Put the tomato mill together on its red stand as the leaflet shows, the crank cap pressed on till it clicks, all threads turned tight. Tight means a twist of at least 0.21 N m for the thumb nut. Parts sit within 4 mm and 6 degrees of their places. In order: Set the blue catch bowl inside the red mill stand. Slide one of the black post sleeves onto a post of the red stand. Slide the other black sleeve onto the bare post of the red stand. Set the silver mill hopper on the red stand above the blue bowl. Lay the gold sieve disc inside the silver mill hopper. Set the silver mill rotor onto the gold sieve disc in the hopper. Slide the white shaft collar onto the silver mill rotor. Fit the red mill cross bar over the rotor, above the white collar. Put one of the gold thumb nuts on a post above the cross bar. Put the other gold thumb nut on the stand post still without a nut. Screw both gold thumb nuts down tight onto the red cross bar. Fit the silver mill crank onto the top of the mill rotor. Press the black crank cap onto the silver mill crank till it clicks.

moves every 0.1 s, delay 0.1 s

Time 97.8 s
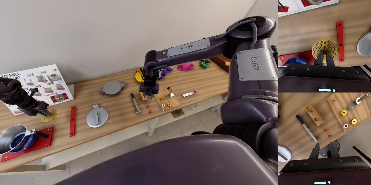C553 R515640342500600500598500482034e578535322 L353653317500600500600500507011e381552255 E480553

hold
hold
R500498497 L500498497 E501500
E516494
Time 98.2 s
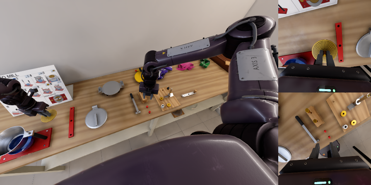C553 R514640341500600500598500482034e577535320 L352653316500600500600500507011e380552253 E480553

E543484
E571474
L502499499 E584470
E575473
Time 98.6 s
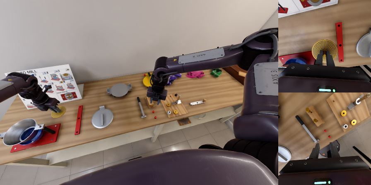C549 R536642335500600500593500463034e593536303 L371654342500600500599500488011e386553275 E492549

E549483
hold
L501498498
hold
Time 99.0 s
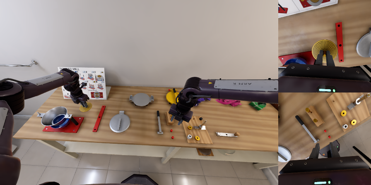C545 R557643324500600500583500444034e607538280 L398656366500600500594500467011e399555297 E504545

hold
hold
hold
L497489496
L491478493
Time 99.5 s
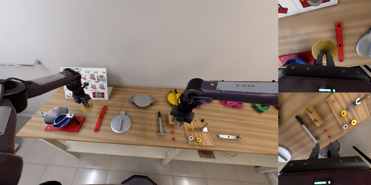C545 R558643323500600500582500443034e607538279 L399655366500600500594500466011e398554297 E504545

L485468490
L478463487
L470464484
L464470481
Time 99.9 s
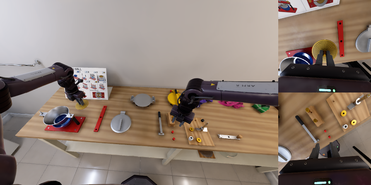C545 R558643323500600500582500443034e607538279 L391642362500600500594500466011e391547290 E504545

L459481478
L455492477
L454502477
L456510477500499501500
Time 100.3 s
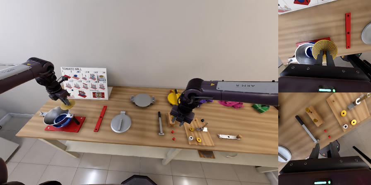C545 R558643323500600500582500443034e607538280 L372635354500600500594500466011e384546282 E504545

L462522480
L469531484
R501500499 L480536488
L490535493
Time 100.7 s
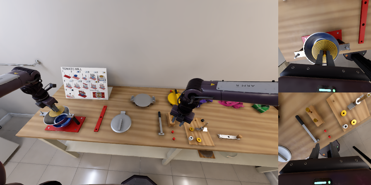C545 R558643323500600500582500443034e607538280 L356647346500600500594500467011e383552281 E504545

L497527497e507522509
L501518498
L502509497
hold
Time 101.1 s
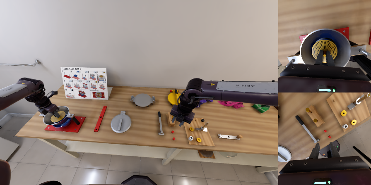C545 R558643323500600500582500443034e607538279 L354658345500600500594500467011e384558283 E504545

hold
hold
hold
hold
L502498499
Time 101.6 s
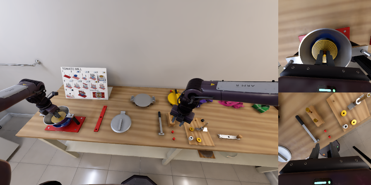C545 R558643323500600500582500443034e607538280 L354658345500600500594500467011e384558283 E504545

L503498499
hold
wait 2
L501499499
L502501499
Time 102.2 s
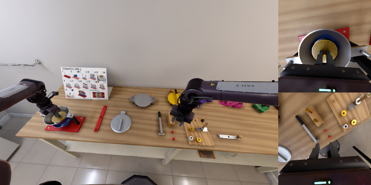C545 R558643323500600500582500443034e607538280 L354658346500600500594500467011e384558283 E504545

L503503498
L503504498
L502504498
L502504498
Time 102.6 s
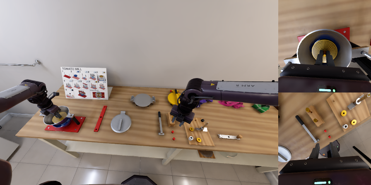C545 R558643323500600500582500443034e607538280 L354660346500600500594500467011e385559283 E504545

L502504499
L501504499
L501504498
L501504498
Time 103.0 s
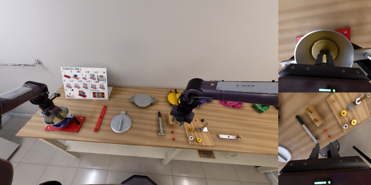C545 R558643323500600500582500443034e607538280 L354663346500600500594500467011e386561284 E504545

hold
L502499498
hold
hold
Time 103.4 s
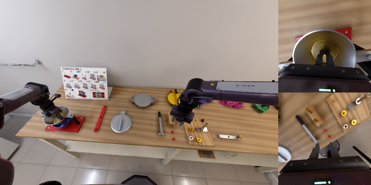C545 R558643323500600500582500443034e607538280 L355664346500600500594500467011e386561284 E504545

L501499498500500499513
hold
hold
hold
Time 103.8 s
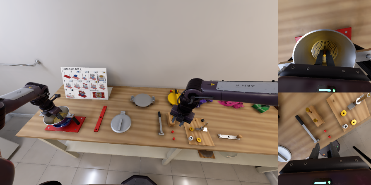C545 R558643323500600500582500443034e607538280 L354664346500600500594500467011e386562285 E504545

hold
hold
R502499499 L501497498
R511500500500499500500 L502488498
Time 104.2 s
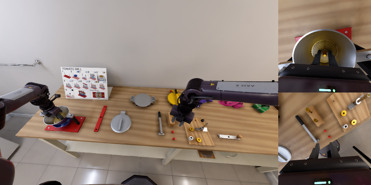C545 R558643323500600500583500443034e607538280 L354664346501600500594499467024e386562285 E504545

R521500501500498500500e510505492 L502476498
R533500502500496500500e515510487 L502465498
R543501503500495500500 L505458497
R548503504500494500500 L519461495500502501500
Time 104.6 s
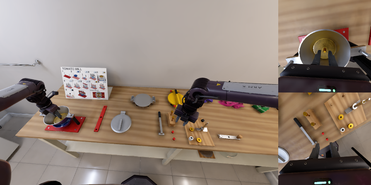C545 R569643325500600500585500447034e614541273 L355653346500600500594500467024e383555281 E504545

R551504505501494500500e515512483 L535468493500505500500
R551506505501494500500e513510484 L544474491500507500500
R551508505500493500500e510510487 L549477491500508500500
R550507506500493500500e507511491 L551481491499508500500
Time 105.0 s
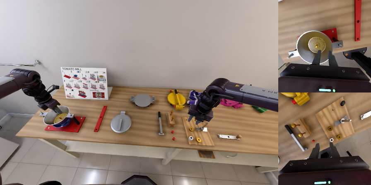C545 R590646327500600500590500455034e619545265 L370640343500600500591500460024e376549271 E504545

R550508505500494500500 L552485491499508500500
R546508505500494500500 L553493491500507499500
R540508504500493499500e502509499 L553501490500506499500
R529506502 L553508489500508500500
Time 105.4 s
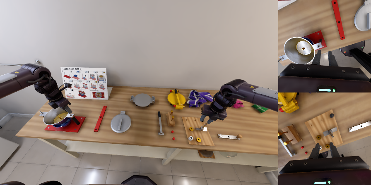C545 R611650330500600500593500465034e621548263 L392635340500600500586500450024e376549270 E504545

R519505501 L552512490500509500500
R510502501501500500500 L548514491500508499500e510499518
L542514493500507499500
L532510494500505499500
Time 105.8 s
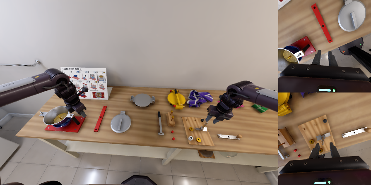C545 R618652331500600500594500467034e621550263 L414641336500600500579500439024e379549276 E504545

R499499498 L521506495500503499500
L510503496
L503501498
hold
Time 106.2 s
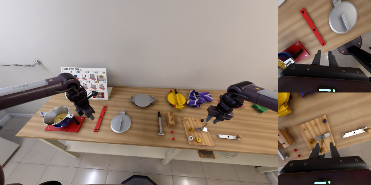C545 R618652330500600501594500467034e621550262 L422644334500600500577500436024e380550278 E504545

hold
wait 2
L499499499
L498500499
L498500499
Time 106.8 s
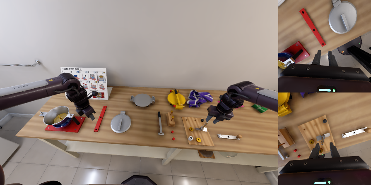C545 R618652330500600501594500467034e621550263 L422644334501600500577500436024e380550278 E504545

hold
hold
R496505500
R492511501499500500500
